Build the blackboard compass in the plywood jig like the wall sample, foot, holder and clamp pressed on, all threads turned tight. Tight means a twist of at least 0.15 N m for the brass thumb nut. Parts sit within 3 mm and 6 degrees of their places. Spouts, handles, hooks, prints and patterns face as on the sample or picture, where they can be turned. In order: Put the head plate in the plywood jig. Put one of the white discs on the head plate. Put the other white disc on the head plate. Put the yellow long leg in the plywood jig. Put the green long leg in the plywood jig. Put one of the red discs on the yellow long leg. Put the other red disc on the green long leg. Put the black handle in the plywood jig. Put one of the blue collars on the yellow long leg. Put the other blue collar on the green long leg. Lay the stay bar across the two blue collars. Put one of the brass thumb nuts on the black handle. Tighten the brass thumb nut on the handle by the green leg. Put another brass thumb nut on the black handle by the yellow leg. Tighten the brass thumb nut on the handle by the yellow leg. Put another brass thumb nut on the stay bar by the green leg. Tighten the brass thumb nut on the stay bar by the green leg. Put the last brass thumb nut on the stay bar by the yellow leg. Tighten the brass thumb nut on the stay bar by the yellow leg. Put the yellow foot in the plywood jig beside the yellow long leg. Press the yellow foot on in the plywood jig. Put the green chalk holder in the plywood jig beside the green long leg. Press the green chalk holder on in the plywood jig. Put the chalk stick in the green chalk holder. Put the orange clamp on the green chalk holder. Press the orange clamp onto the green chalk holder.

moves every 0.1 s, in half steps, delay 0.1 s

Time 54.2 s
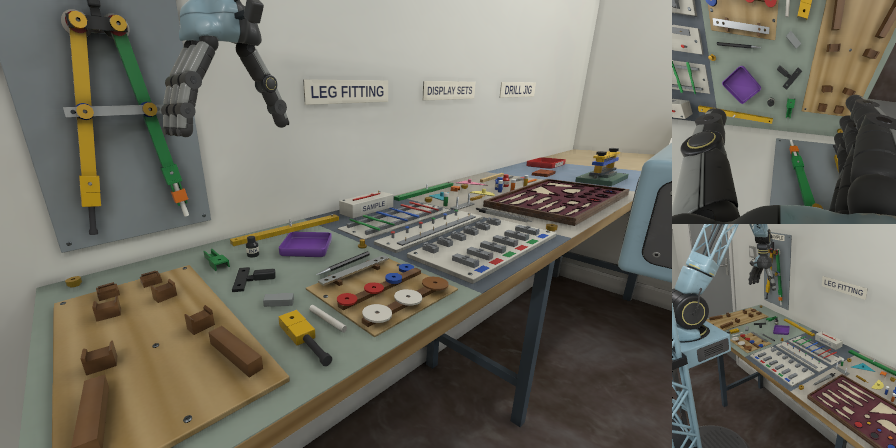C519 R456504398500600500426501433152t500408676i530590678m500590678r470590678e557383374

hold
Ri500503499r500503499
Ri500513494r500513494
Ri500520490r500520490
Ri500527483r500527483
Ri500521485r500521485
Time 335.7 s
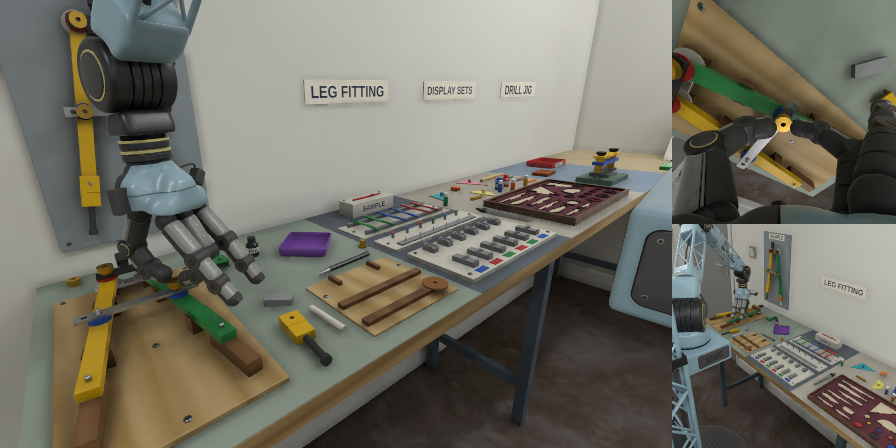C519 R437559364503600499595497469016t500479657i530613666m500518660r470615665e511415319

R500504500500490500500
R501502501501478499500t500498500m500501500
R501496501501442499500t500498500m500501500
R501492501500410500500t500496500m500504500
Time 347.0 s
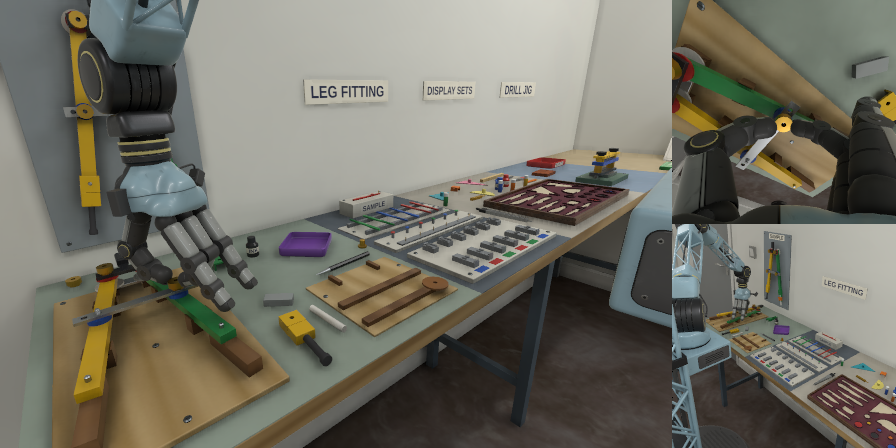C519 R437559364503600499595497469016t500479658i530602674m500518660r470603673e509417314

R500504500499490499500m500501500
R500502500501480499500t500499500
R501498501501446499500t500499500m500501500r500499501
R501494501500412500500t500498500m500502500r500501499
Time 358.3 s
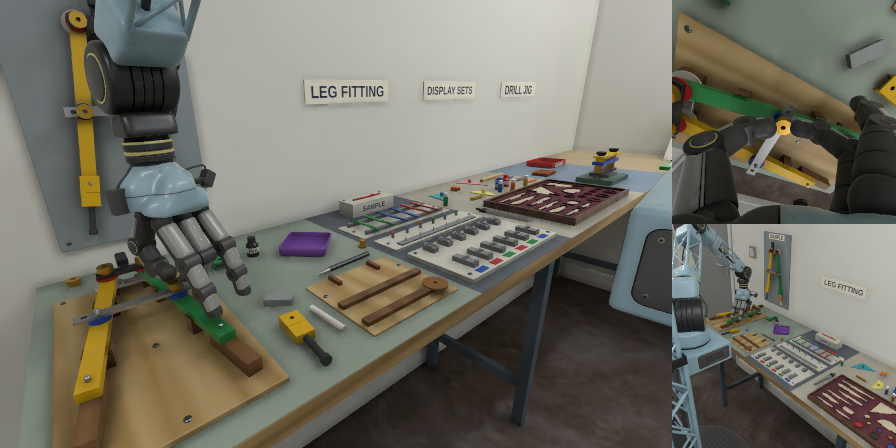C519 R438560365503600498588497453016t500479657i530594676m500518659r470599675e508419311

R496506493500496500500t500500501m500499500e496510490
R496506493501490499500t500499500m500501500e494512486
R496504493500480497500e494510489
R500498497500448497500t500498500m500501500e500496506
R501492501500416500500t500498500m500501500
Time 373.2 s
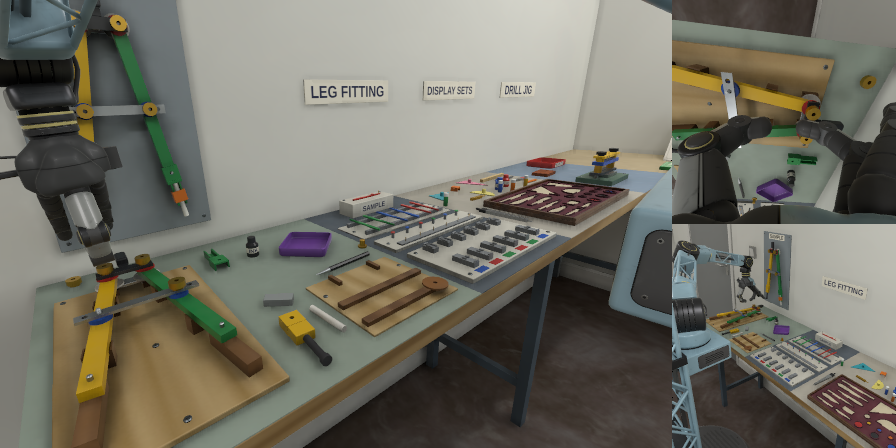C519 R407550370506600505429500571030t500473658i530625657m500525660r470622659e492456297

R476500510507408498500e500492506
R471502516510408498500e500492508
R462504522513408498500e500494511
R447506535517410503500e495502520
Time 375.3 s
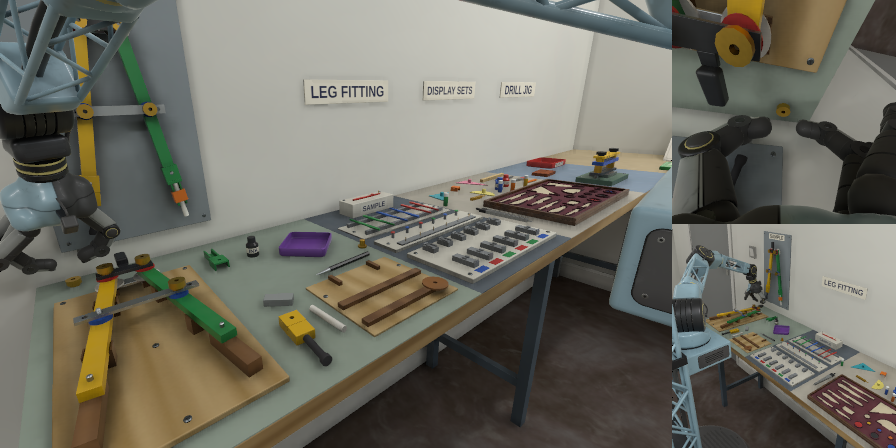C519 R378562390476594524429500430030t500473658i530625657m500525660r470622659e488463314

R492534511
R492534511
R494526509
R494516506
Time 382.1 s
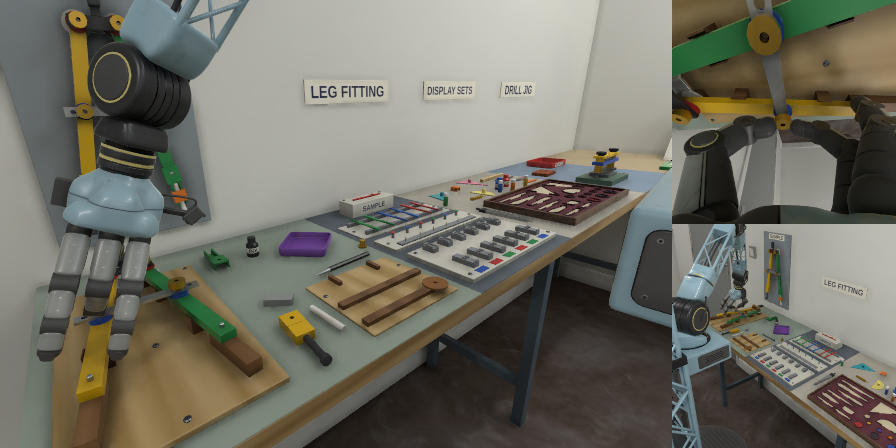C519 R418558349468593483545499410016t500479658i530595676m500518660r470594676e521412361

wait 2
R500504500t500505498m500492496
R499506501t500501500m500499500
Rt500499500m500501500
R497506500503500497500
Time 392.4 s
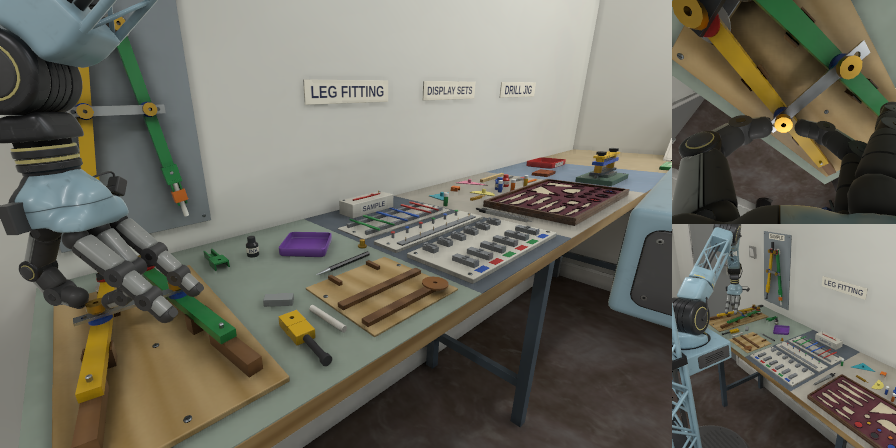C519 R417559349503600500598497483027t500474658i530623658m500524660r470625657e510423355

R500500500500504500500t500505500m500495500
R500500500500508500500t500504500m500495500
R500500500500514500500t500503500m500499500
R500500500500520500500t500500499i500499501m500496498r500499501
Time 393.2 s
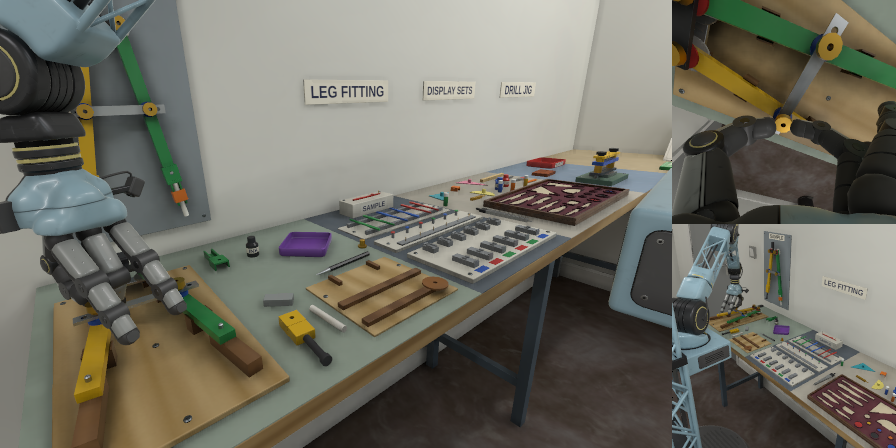C519 R417559349503600499583497445017t500478657i530620661m500518660r470620661e509423352

R500500500500602500500i500495504m500495498r500495504e497490458
R501500501500602500500
R501502501500602500500
R501502501500602500500
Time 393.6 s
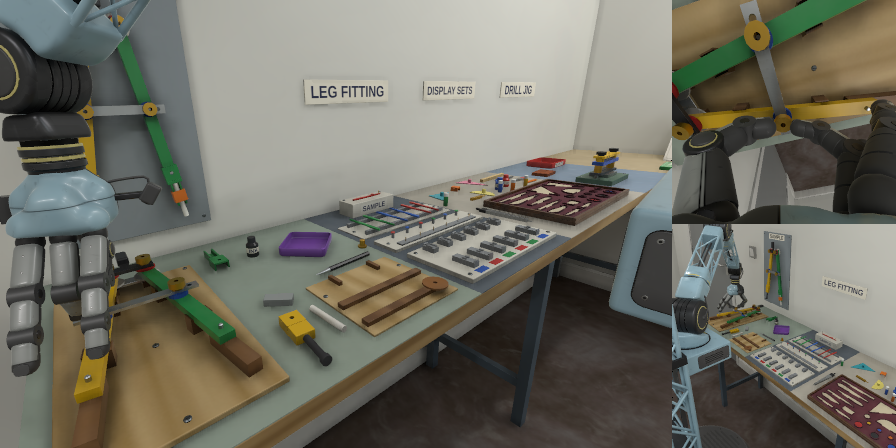C519 R417559349501600497525497403016t500478657i530615665m500518660r470614665e509420344

R501502501500602500500e497494452
R501502501500602500500
R501502501500602500500
R501502501500600500500
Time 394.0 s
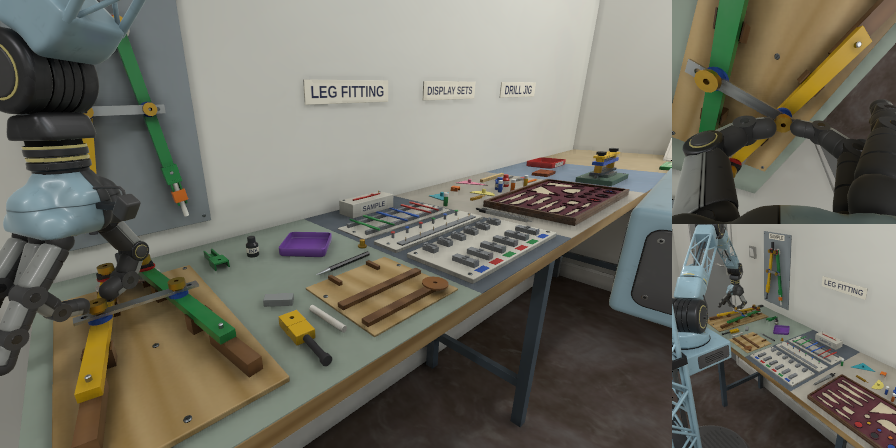C519 R417559349498600497454497411016t500478657i530614665m500518660r470614665e508419335

R501502501500600500500e495504445
R501502501500600500500
R503502500500600500500
R504502501500598500500
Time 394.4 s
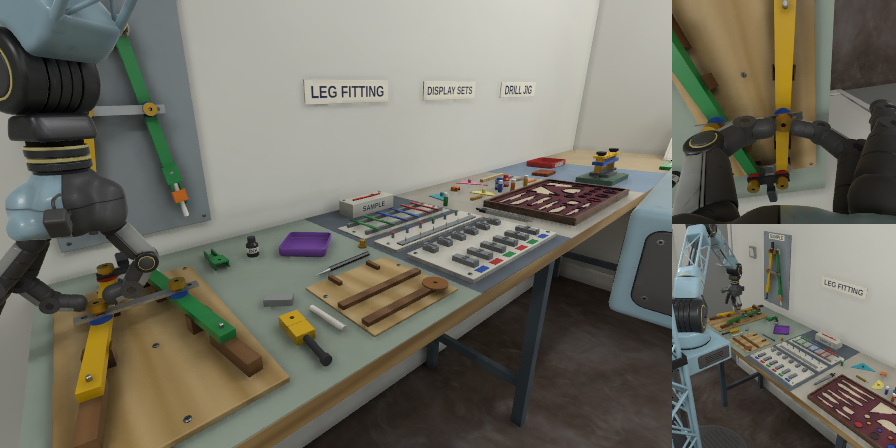C519 R417559349497600499407496464016t500478657i530614665m500518660r470614665e507420324

R503502500500598500500
R501502501500598500500i500499501m500494498e491518444
R501502501499596499500
R503502500499596499500
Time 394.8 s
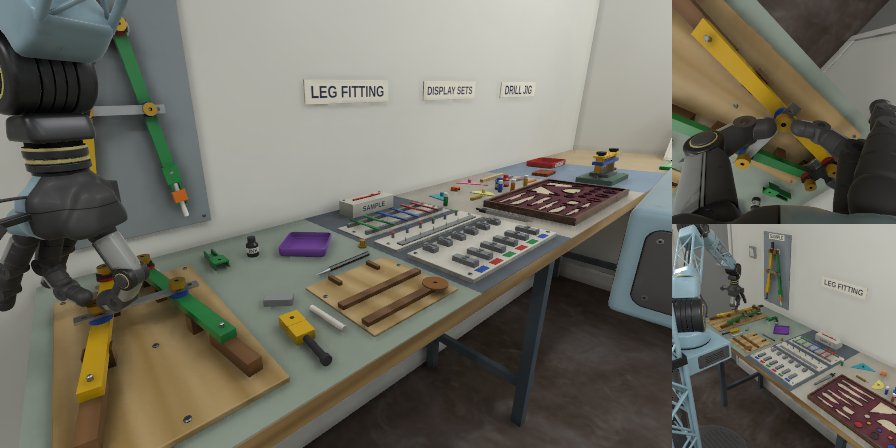C519 R417559350497600501409496541016t500479657i530614666m500518660r470614665e506423311

R504502501500598500500
R504502501501598499500e492526445
R503504500501596499500
R503504500500594500500r500499501
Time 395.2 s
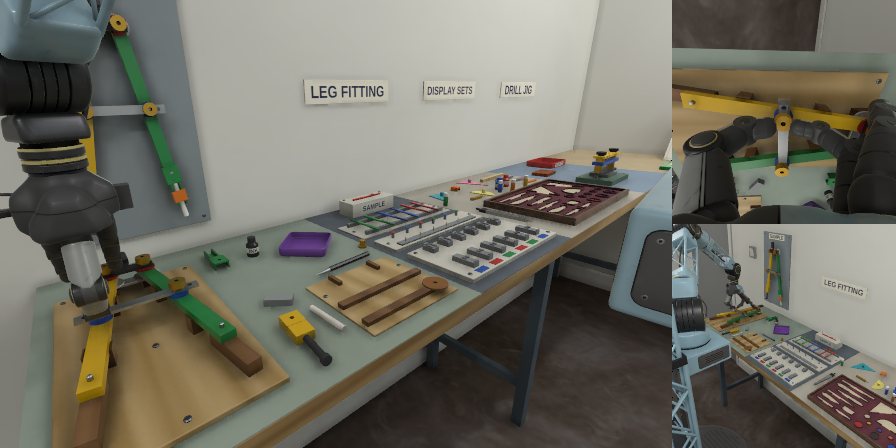C519 R417559350498600503449497586016t500479657i530613666m500518660r470614665e505426304

R503504500500594500500t500503499i500499500m500494497r500498501
R503504500500570500500i500498501m500493497r500497502e493526468
R503504500501534499500t500504499i500497502r500496502
Ri500495503m500492496r500495503
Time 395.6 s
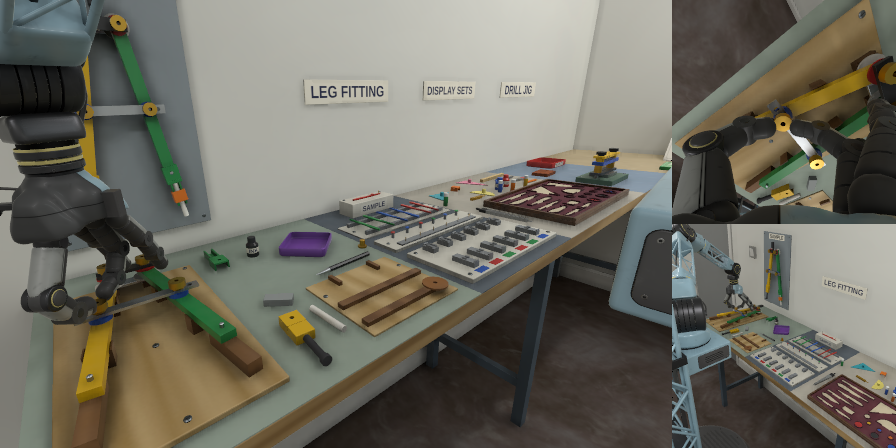C519 R418559350500600503503497600016t500478657i530612667m500517660r470612667e503431296

Rt500505498i500495503m500490495r500495503
Ri500495503r500496503
Rt500503499i500499500m500495498r500499500
R503502500500496500500t500499500i500503498m500500501r500503498
R503502500500490500500m500501500r500503498
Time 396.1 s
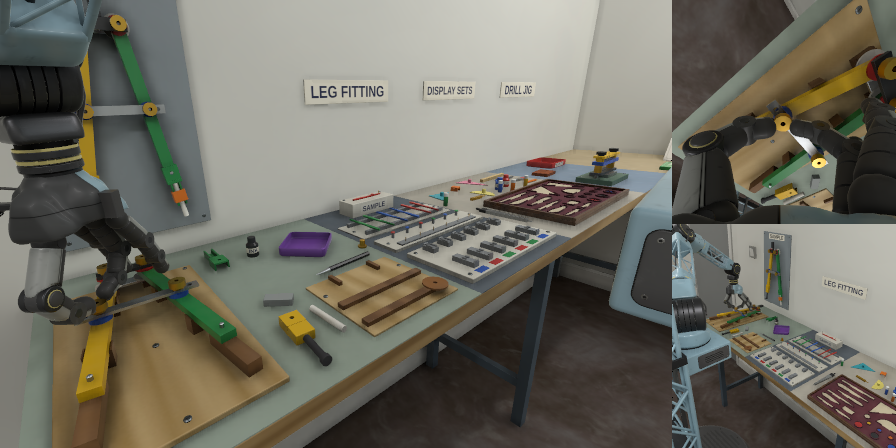C519 R418559350500600504505496600016t500478657i530606670m500517660r470606670e503432295

R500502500500486500500t500499500
R500500500500464500500t500498500m500502500
R500494500500434500500t500498500m500503500
R500490500499412499500t500496500m500505500
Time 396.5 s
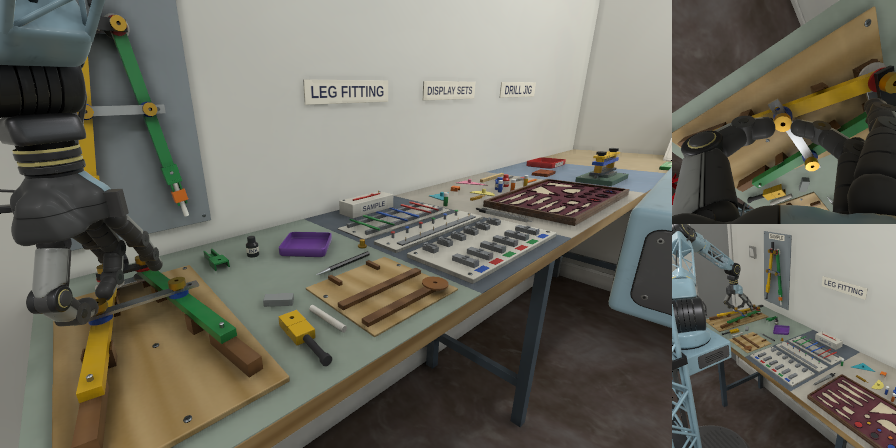C519 R418559350499600504486496599019t500477657i530609668m500519660r470609669e504431296

R500490500500404500500t500497500i500507496m500505500r500507495e510470541
R500492500500404500500t500499500i500510493m500503500r500511492e510472541
R501494499500406500500t500500501i500510492r500511492e509474542
R501496501500406500500i500508493r500508494
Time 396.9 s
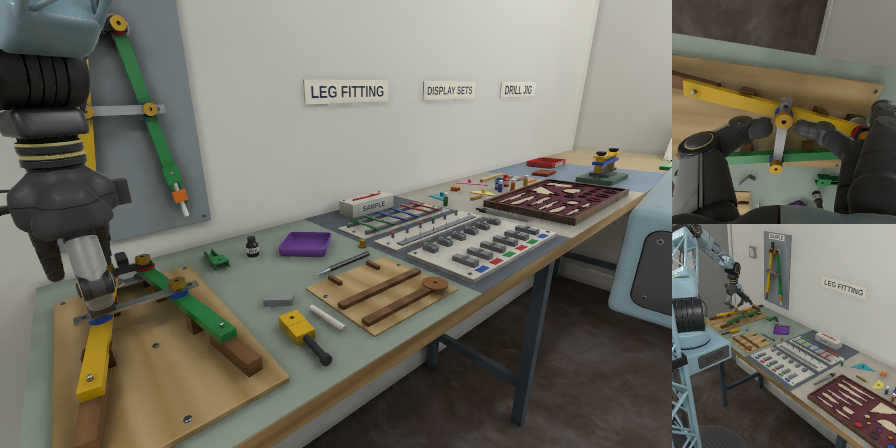C519 R418557350497600503422496562026t500474657i530618662m500524660r470618662e506423307

R500500500500404500500r500506496
R500498500500402500500i500504497r500504497
R500498500500402500500e505488549
R500498500499402499500
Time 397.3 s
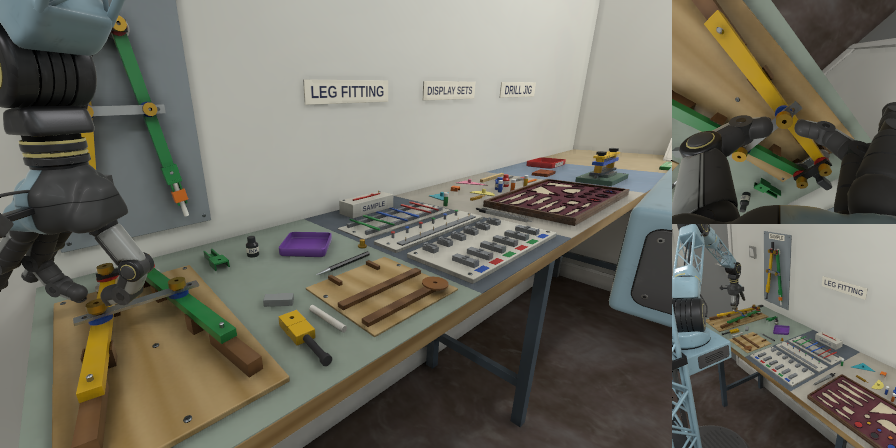C519 R417557350496600501400496497026t500474658i530625657m500524660r470625657e508419317

R499500499499400499500
R499500501500400500500
R501500501500402500500e503496548
R501500499500402500500
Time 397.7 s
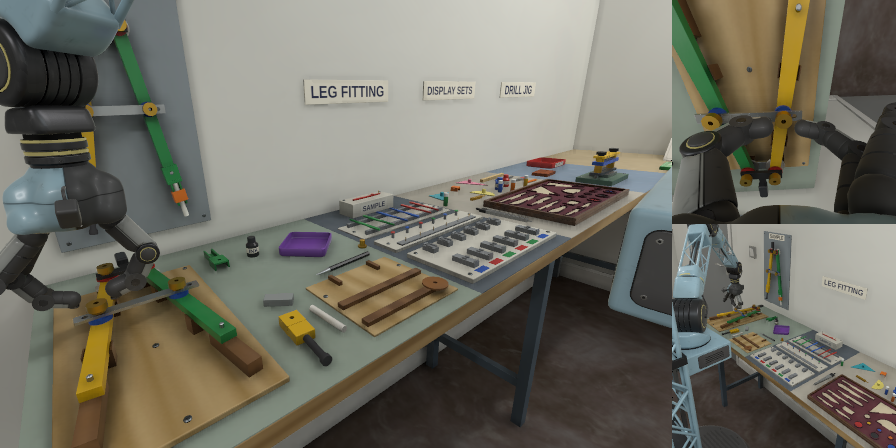C519 R417557349497600499421497439026t500474658i530625657m500524660r470625657e508418326

R500500500499398501500
R499498501499396501500e502504549
R501498501500396500500
R500500497500398500500
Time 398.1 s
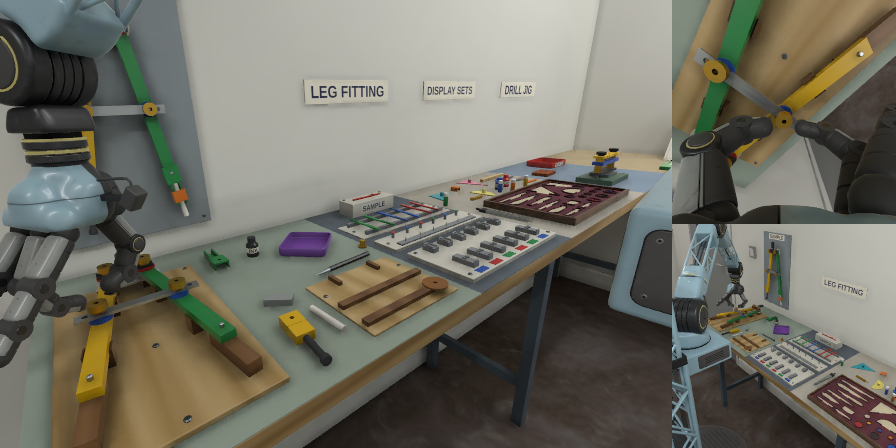C519 R417557350499600497482497402026t500474658i530625657m500524660r470625657e509418336

R500500500500398500500
R500500503500398500500
R500504500500396500500e499512538
R500508500500396500500
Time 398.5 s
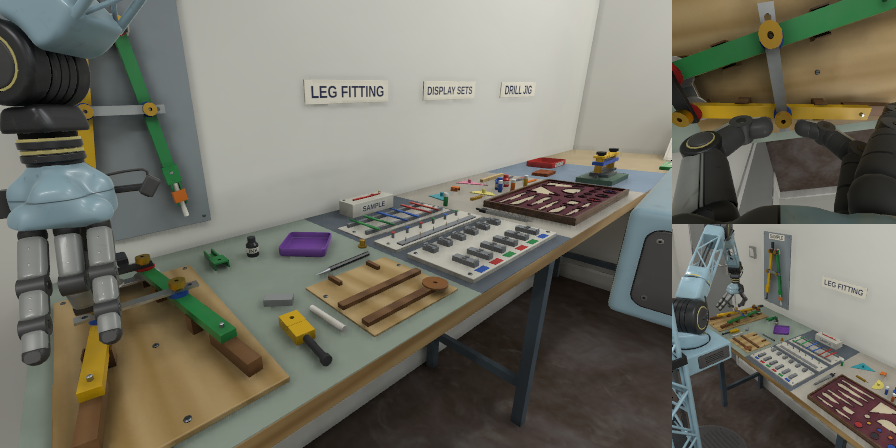C519 R417557349502600497553497415026t500474658i530625657m500524660r470624657e510420345

R500510500500396500500
R500510500500398500500
R500508500500420500500
R501504499500458500500
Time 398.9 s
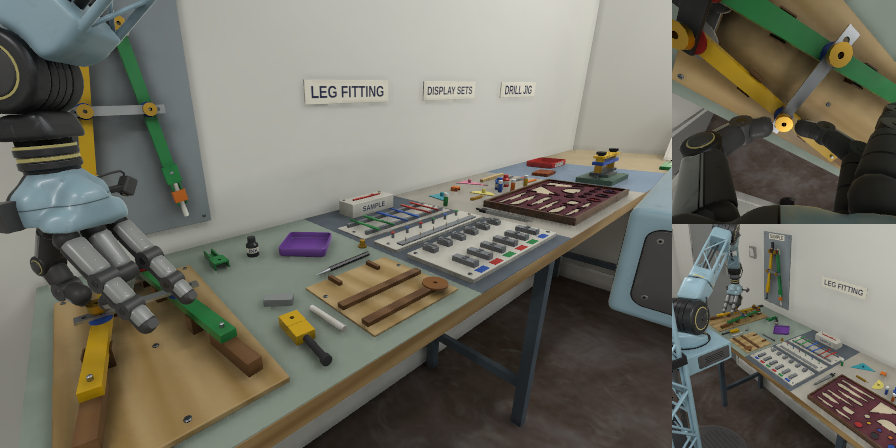C519 R417559350503600500598496478026t500474658i530625657m500524660r470624657e509424355

hold
hold
R500500500
hold
hold
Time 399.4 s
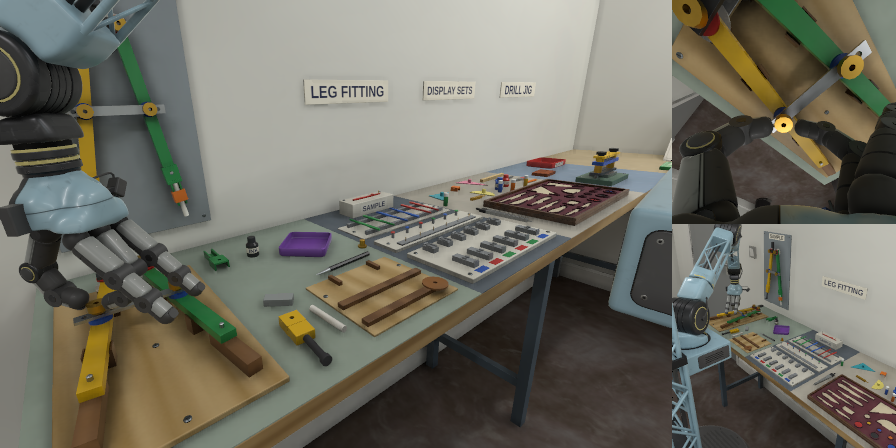C519 R417559349503600500599497483026t500474658i530625657m500524660r470624657e510424355

R500502500
hold
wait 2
R501498499500502500500t500502500m500498500
R501500499500504500500t500505500m500495500
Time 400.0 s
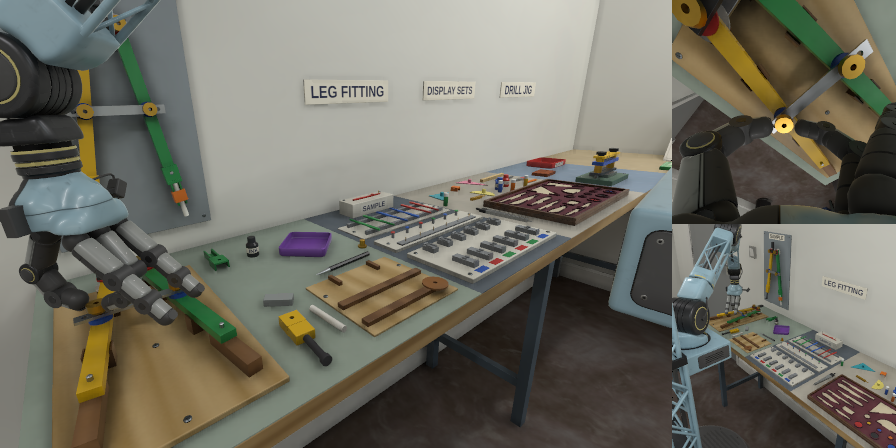C519 R417560349503600500598497483026t500474658i530625657m500524660r470624657e509424355

R500500500500506500500e502504510
R500500500500510500500t500504500m500495500e502504516
R501500501500518500500t500500499m500498499e502502507
R501500501500530500500t500502498i500497503m500492496r500497502
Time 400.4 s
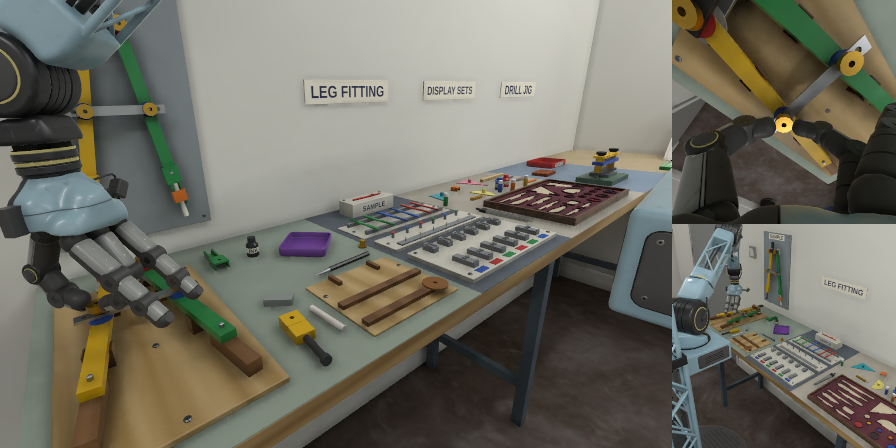C519 R417560349503600500598497479019t500478658i530625657m500520661r470624657e510424357

R500500500500558500500t500506496i500493506m500488493r500493506
R501500501500586500500t500507496i500491508m500488494r500493506
R501500501500602500500t500508496i500492506m500488494r500492506
R501500501499606499500i500492506m500488495r500492506e497488458
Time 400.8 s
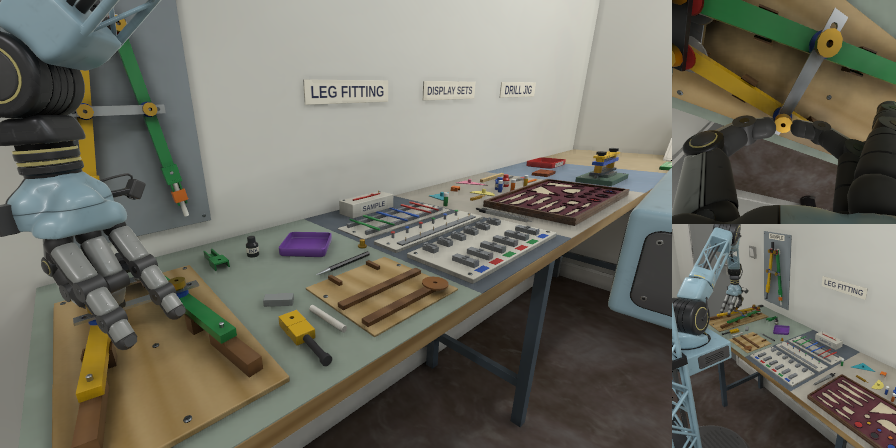C519 R417560349503600498582497443017t500478657i530619662m500518659r470619662e509423353

R501500501499606499500i500493505r500492506
R501500501500606500500r500492505
R501500501500606500500r500493504
R503500500500604500500
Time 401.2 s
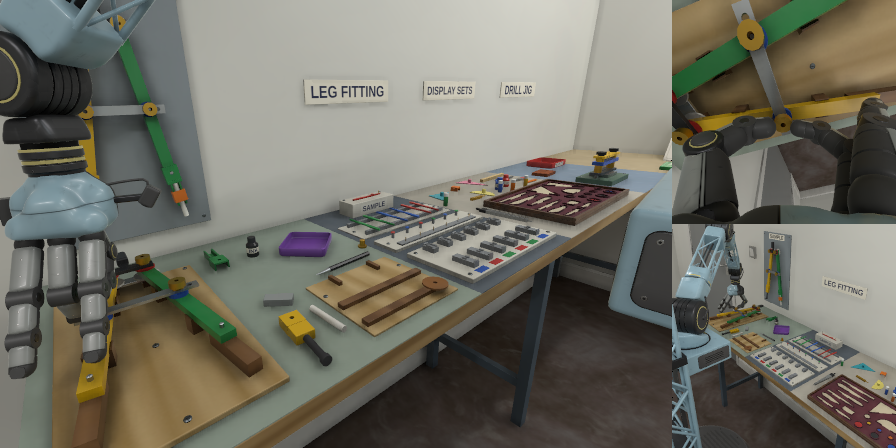C519 R417560349501600497520496402017t500478658i530607671m500518659r470609669e509421345

R503502500500604500500t500508496i500502499r500494503
R503502500500604500500r500493503e496494443
R503502500500602500500
R504502499501600499500r500494503
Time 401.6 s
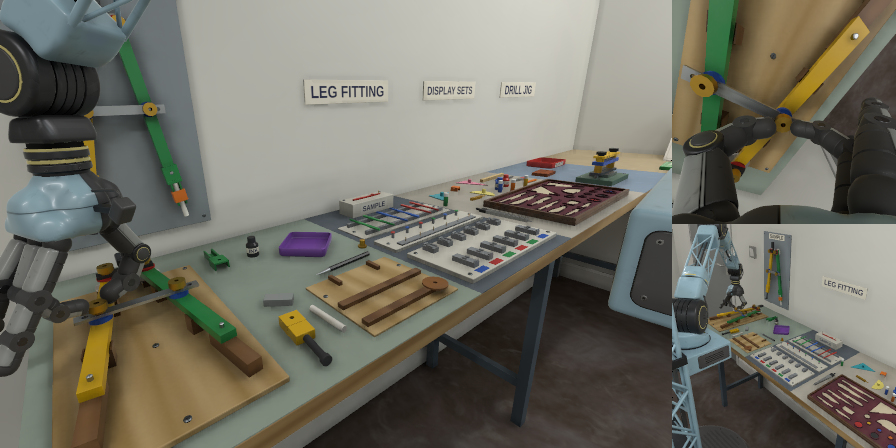C519 R417560349498600497448496415017t500478658i530607671m500518659r470601673e508420336

R504502499501600499500
R503502500500602500500
R503502500500602500500
R503502500500600500500e494510441
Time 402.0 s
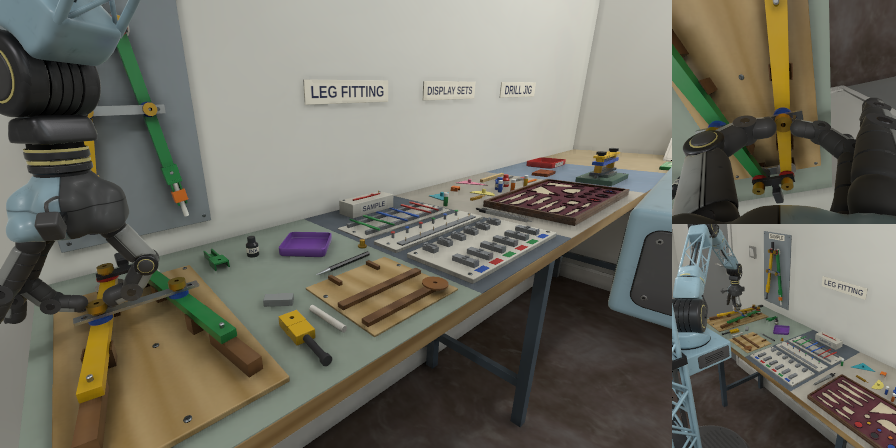C519 R417560350496600499402496479017t500478658i530608670m500518659r470595676e507420323

R503502500500598500500
R503502500500598500500
R503502500500598500500
R501502499501596499500
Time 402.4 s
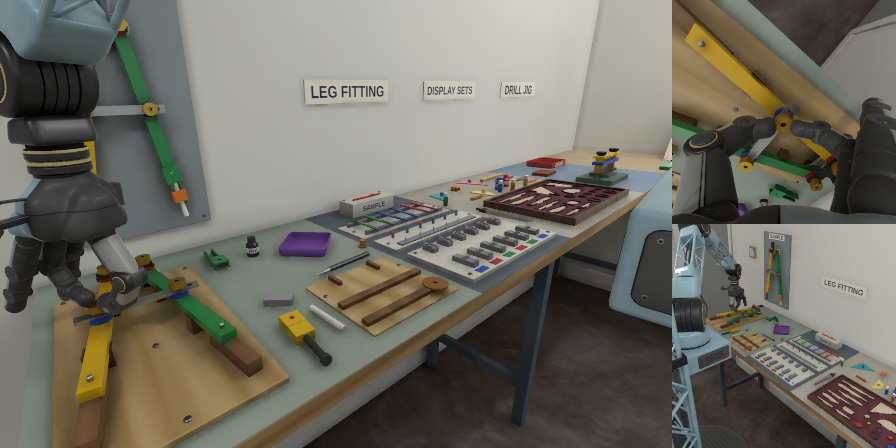C519 R417560350497600501412496548017t500478658i530608670m500518659r470595676e506423312

R501502499501596499500e489528445
R500502500500596500500
R501502501500596500500
R501502501500588500500e491528458
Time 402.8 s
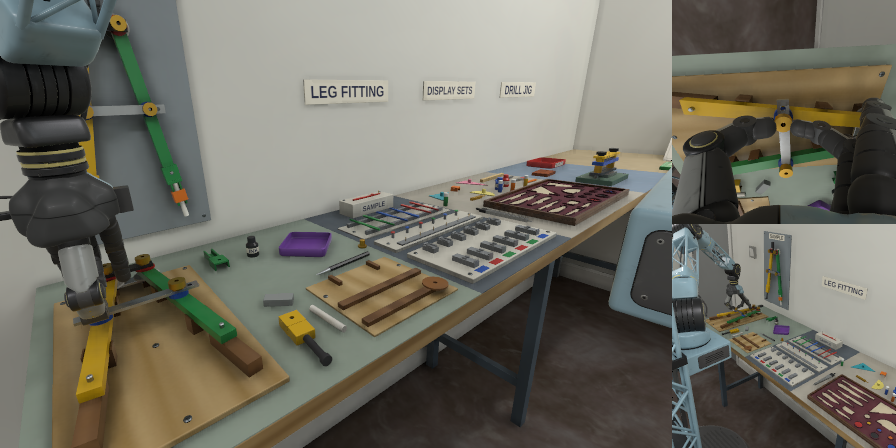C519 R418560350498600503455496589017t500478658i530608670m500518659r470595676e505426304

R501502501500554500500
R500502500500520500500
hold
hold
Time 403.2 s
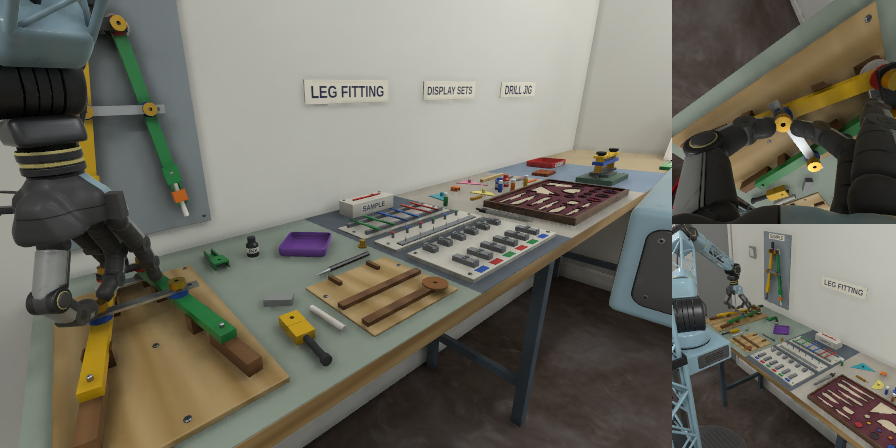C519 R418560350500600503496497600017t500478658i530608670m500518659r470595676e504430298

Rt500506497m500491496
R500502500500494500500t500502499m500497499
R500502500500490500500t500499500m500501500
R500500500500480500500
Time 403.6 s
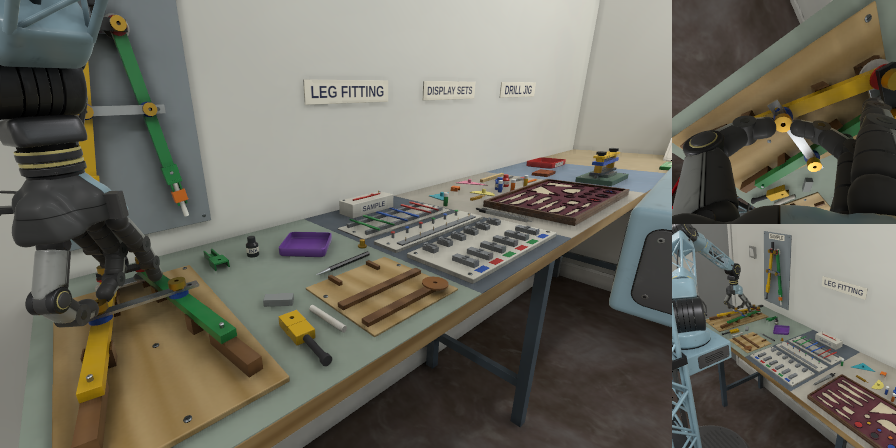C519 R418560350500600503495497600017t500478658i530608670m500518660r470595676e504430299

R500496500500452500500t500499500m500501500
R499492501500420500500t500498500m500501500
R500490500500404500500t500496500m500503500
R500490500500402500500t500497500i500505497m500504500r500508496e512472542
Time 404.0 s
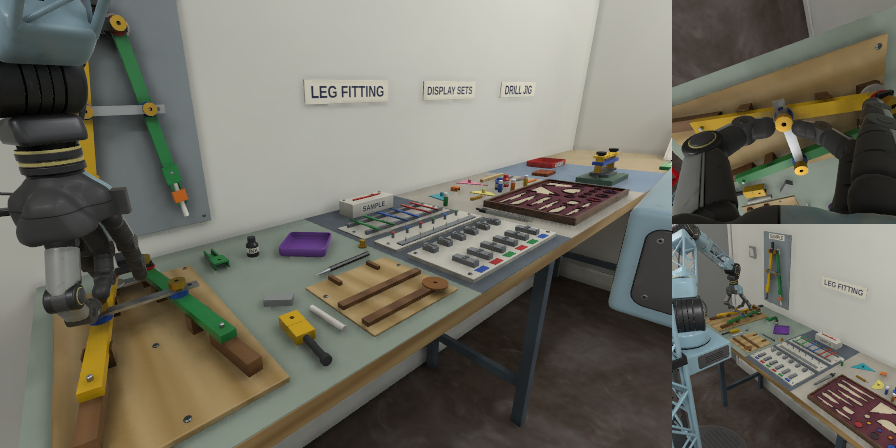C519 R418559350499600503463497593020t500477658i530608670m500520660r470595676e505427303

R500492500500402500500i500509494r500517491e509476542
R500496500500402500500i500507495r500517490e508480547
R500498500500404500500i500506495r500516489
R501500501500404500500i500508493r500513490
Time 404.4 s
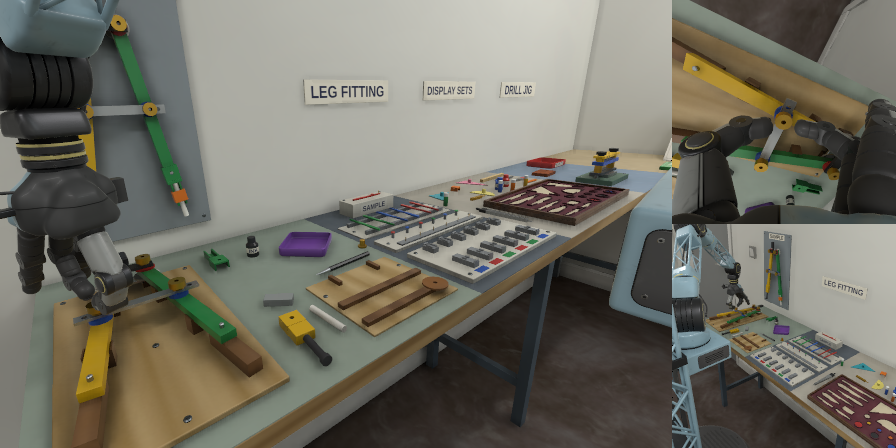C519 R417558350497600502412496547026t500474657i530615666m500523660r470609669e507421312

R500498500500402500500i500505496r500510492
R500498500500402500500r500506495
R500500500500400500500i500505496r500503497e503494551
R500500500500398500500i500505495r500502498
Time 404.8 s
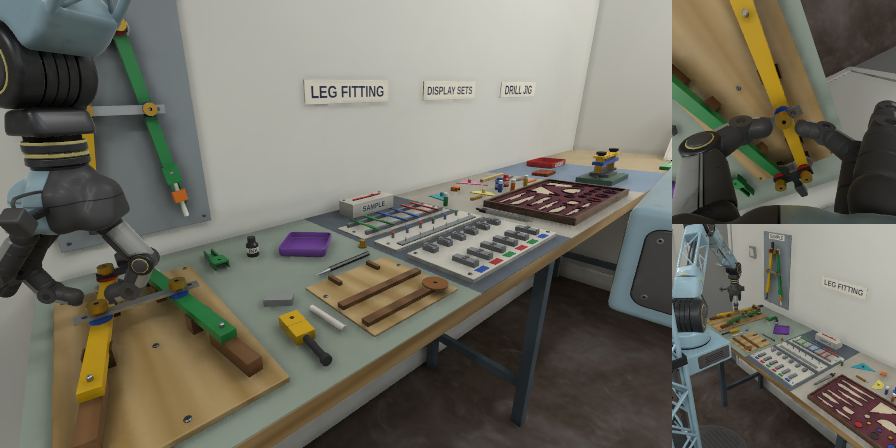C519 R417558349497600500402497479027t500474657i530620662m500524660r470623659e508419323

R500500500499398499500
R500498500499400499500i500504496
R500500500500400500500i500503497e503504548
R500500500499398501500i500503497
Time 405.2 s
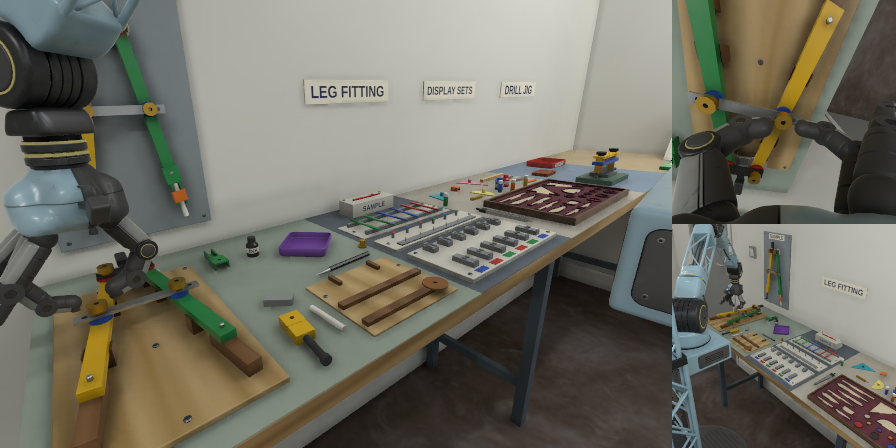C519 R417558349499600498441497419027t500474657i530620661m500524660r470624657e509418334

R500500500499398501500e502506544
R500498503500398500500i500503497
R501500499500398500500i500503497
R501500499500400500500i500506495
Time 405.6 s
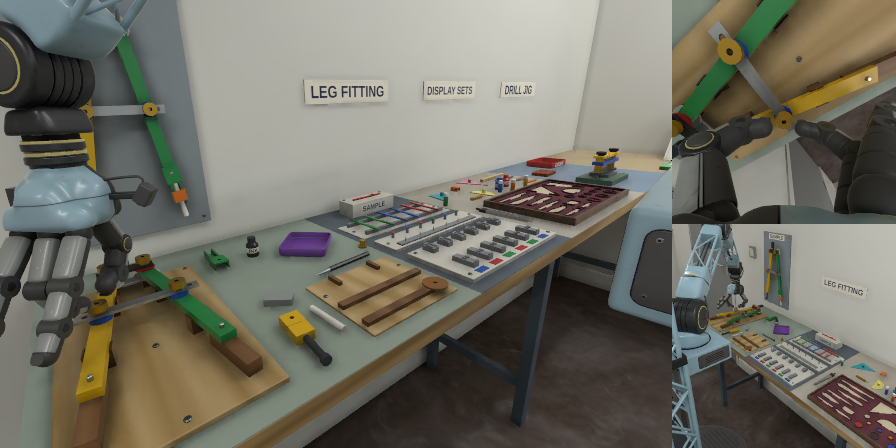C519 R417557349501600497520497402027t500474657i530618663m500524660r470624657e510420345

R501504501500400500500
R500506500500398500500i500505496e499516535
R500510500500398500500i500503497
R500510500500400500500
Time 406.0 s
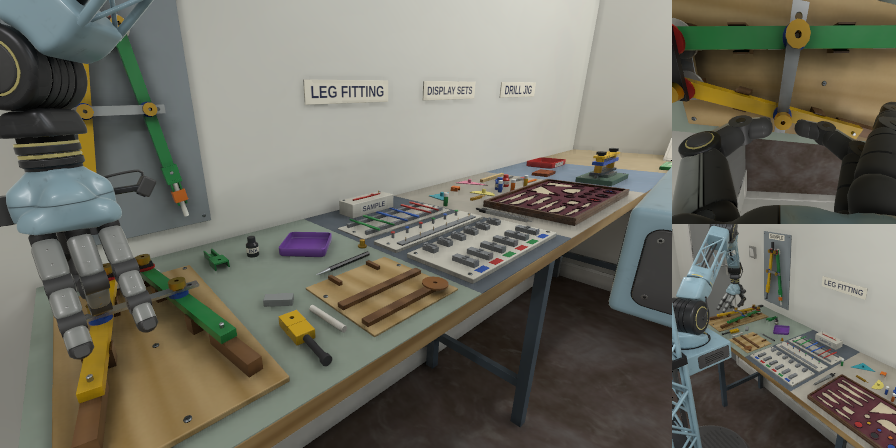C519 R418558349503600498574497433027t500474657i530623658m500524660r470624657e510422352

R500508500500418500500
R500504500500456500500
R500500500500486500500
hold
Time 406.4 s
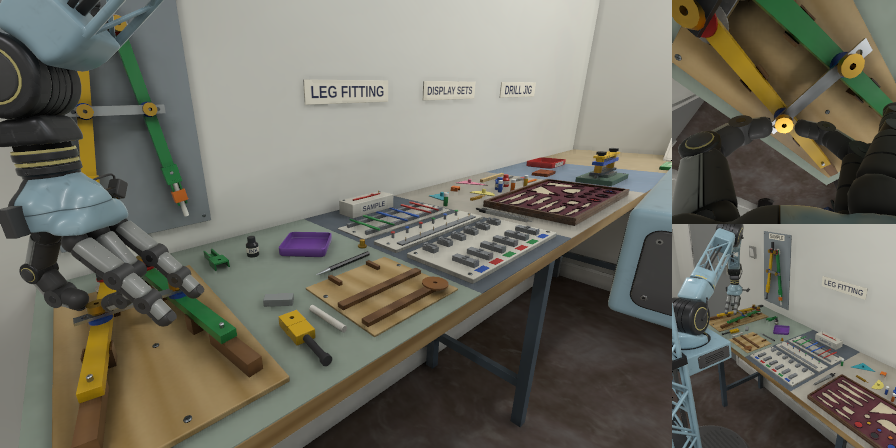C519 R417560349504600500598496483027t500474657i530625657m500524660r470624657e510425358

hold
R500500500500504500500t500503500m500497500
R500500500500506500500t500505500m500495500
R500500500500508500500
